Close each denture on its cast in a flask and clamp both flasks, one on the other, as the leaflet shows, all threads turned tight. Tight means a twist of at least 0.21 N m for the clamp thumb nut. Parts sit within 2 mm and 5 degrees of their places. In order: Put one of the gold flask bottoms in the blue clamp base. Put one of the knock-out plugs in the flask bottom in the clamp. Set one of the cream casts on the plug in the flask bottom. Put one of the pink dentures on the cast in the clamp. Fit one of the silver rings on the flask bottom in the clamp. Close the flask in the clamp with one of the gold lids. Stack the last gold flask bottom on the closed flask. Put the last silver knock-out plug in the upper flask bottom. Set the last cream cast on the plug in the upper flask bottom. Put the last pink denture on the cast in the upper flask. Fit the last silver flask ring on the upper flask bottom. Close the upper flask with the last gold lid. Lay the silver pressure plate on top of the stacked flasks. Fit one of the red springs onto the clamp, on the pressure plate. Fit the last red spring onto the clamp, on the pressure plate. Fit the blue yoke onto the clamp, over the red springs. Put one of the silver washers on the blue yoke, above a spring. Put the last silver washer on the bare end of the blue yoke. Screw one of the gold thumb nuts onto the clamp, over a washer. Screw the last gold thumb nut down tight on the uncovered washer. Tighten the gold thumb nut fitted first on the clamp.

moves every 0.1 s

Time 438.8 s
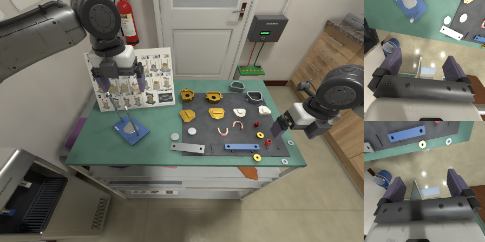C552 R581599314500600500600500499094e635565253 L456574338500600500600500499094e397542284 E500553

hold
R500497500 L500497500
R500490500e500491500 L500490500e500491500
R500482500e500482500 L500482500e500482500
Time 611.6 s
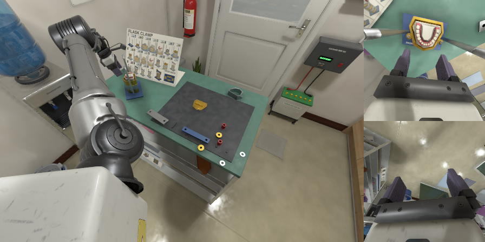C552 R586600161500600500512500401094e532565100 L405632445529595509530500405060e418553371 E583553

Le483505492
Le482507491
Le482509490
Le482512491
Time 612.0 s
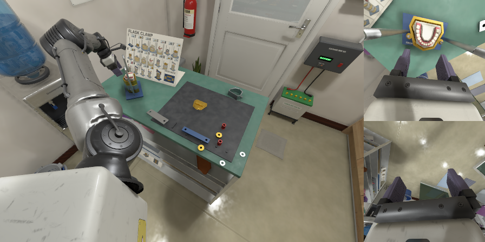C552 R586600161500600500512500401094e532565100 L405632445529595509530500405060e410556367 E583553

Le484512491
Le485514492
Le486515492
Le487517492
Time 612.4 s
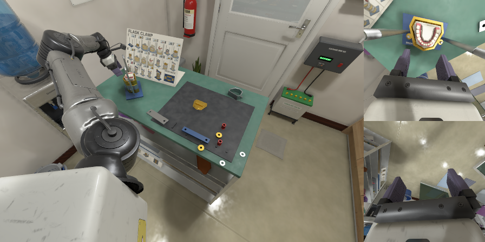C552 R586600161500600500512500401094e532565100 L405632445529595509530500405060e404562364 E583553

Le489517493
Le490521495
Le491522494
Le492522495
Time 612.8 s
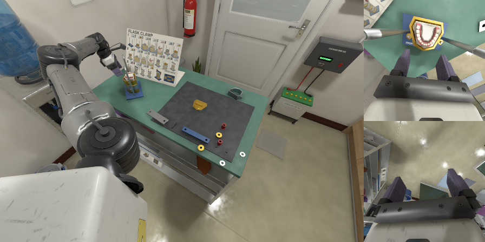C552 R586600161500600500512500401094e532565100 L405632445529595509530500405060e399571361 E583553

Re500500500 Le495523495
Le497524496
Le499520497
hold
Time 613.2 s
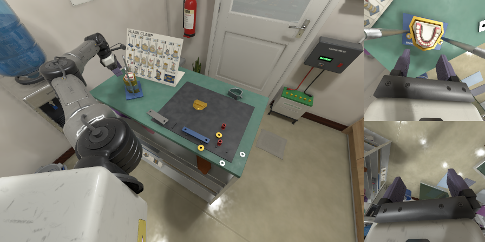C552 R586600161500600500512500401094e532565100 L405632445529595509530500405060e398581360 E583553

hold
hold
L500493500
L500485500
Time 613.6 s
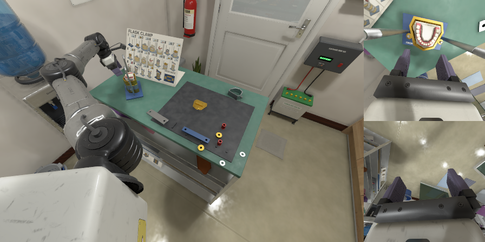C552 R586600161500600500512500401094e532565100 L405630445529595509530500405060e397580359 E583553

L500473500
L502463500e498484499
L508461500500503502500
L518465498499508504534
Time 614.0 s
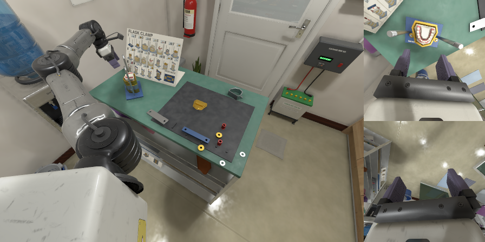C552 R586600161500600500512500401094e532565100 L407616445528596509529501404060e397573359 E583553

L535477497498515507500
L549488496498522509500
L558496496499525511500e517490514
L560500496500526511500e519493514
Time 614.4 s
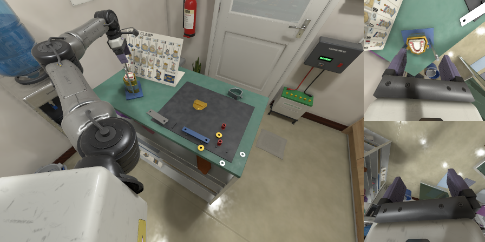C552 R586600161500600500512500401094e532565100 L422610443518598501505500400074e402566363 E583553

L560503496501527511500e521493514
L559506496502527512500e525493517
L560508497504527511500e527496518
L560509498505526510500e528500517
